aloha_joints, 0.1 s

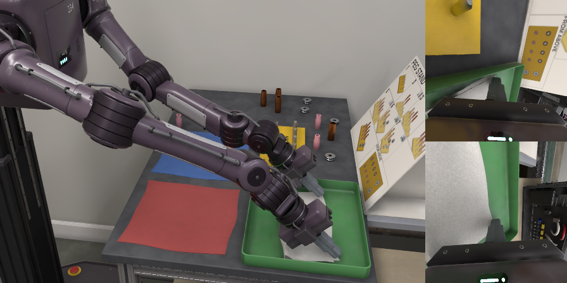R joints 77 19 -118 45 -19 -13 33, 781 -205 850, 72 0 -70, 70 0 72, 0. L joints 41 -12 -28 40 16 -41 107, 751 12 852, 71 -1 -70, 70 0 71, 0. Torso joints 773. Base. Camera 654 -1038 1604, -14 85 -51, 99 16 -1
[0.722, -0.207, -0.491, 0.700, 0.278, -0.712, 1.873, 0.00, 1.342, 0.329, -2.055, 0.781, -0.339, -0.228, 0.568, 0.00, 0.773, 0.000, 0.000, 0.000]

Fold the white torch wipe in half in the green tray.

[0.728, -0.208, -0.490, 0.688, 0.278, -0.711, 1.875, 0.00, 1.337, 0.337, -2.058, 0.788, -0.344, -0.229, 0.568, 0.00, 0.773, 0.000, 0.000, 0.000]
